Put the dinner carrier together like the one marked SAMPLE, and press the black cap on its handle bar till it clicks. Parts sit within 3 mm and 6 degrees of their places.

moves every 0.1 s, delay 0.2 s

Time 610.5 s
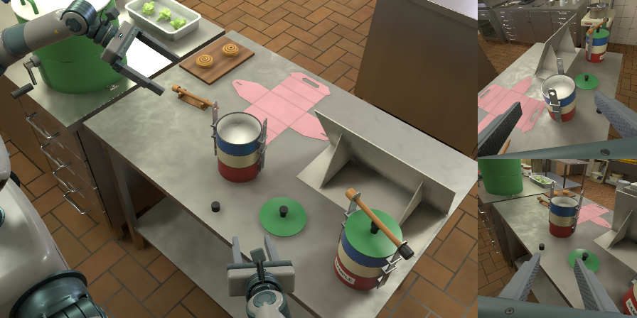C549 R506730388489549586599505510060e507660253 L453705501581556484480500402128e322703514

R493505489502496504500e496547479
R493510491500496504500e498551482
R493514494499497503500e500554487
R495519497498497503500e503557494
R497523500497498502500e505558499
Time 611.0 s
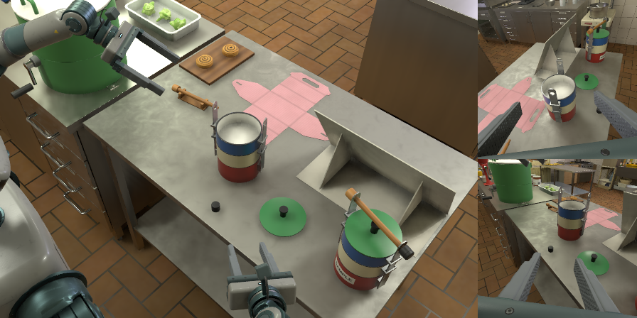C549 R503733384481545587598512516060e505681244 L453705501581556484480500402128e322704514

R500525504495499501500e507561505
R502526508494500499500e509559512
R506525514494502498500
R508525519494503497500
R512523523494505497500e515551530
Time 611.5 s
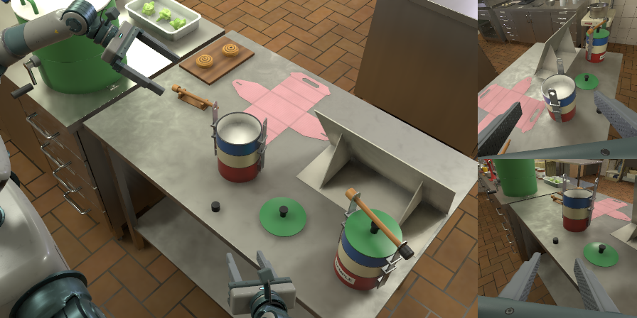C549 R503744386478550584597514517060e508707246 L453705501581556484480500402128e322704514

R514519526494506496500e516545534
R516515528495507495500e516539537
R516510530496508495500e516533538
R517506530497509495500e516528539
R516501529498510495500e515523538
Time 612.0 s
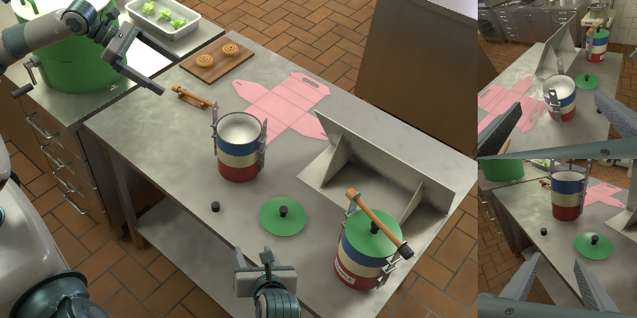C549 R509753397487558580599510508060e515727261 L453705501581556484480500402128e322703514

R515498527498509495500e514519537
R514496525499508496500e512514534 L499499499
R512495522500507496500e510511530
R509495518501507497500e508508524
R507494513501505497500
